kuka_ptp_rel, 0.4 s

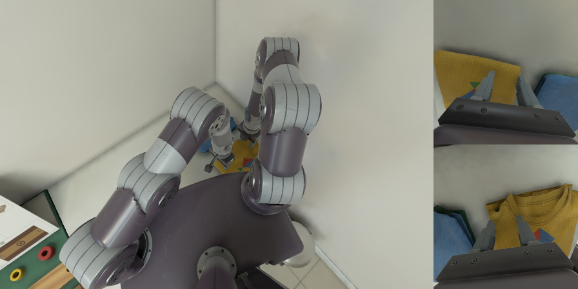R joints 24 40 47 94 -13 0 -123, 327 -307 46, -1 1 -100, -93 -37 1, 46. L joints -59 72 -12 107 0 12 -9, 270 -155 61, 0 -1 -100, 92 39 0, 48. Torso joints 822. Base. Camera -1 -25 875, 40 -16 -90, -37 -93 0

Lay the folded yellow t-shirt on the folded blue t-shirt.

R: PTP_REL {A1 0.03, A2 -0.24, A3 4.24, A4 -4.33, A5 0.19, A6 0.00, A7 0.60}
L: PTP_REL {A1 -0.51, A2 3.02, A3 0.80, A4 -2.45, A5 -1.60, A6 -1.55, A7 2.63}
